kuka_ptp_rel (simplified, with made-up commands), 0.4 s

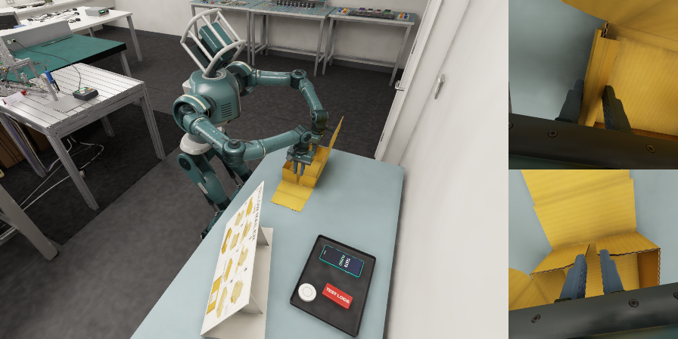R joints 85 26 -87 81 -95 89 -34, 526 -108 80, 1 1 -100, -100 1 -1, 19. L joints 91 25 -103 78 -87 78 -127, 534 120 44, 1 -1 -100, 1 -100 1, 26. Torso joints 336. Base. Camera 780 -1046 926, -35 67 -66, 89 45 -1

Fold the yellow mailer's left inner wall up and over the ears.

R: PTP_REL {A1 0.01, A2 0.03, A3 0.00, A4 0.08, A5 -0.01, A6 0.00, A7 0.05}
R: GRIP(21.0)
L: PTP_REL {A1 0.41, A2 0.80, A3 0.11, A4 0.45, A5 0.24, A6 0.64, A7 -0.40}
L: GRIP(0.0)
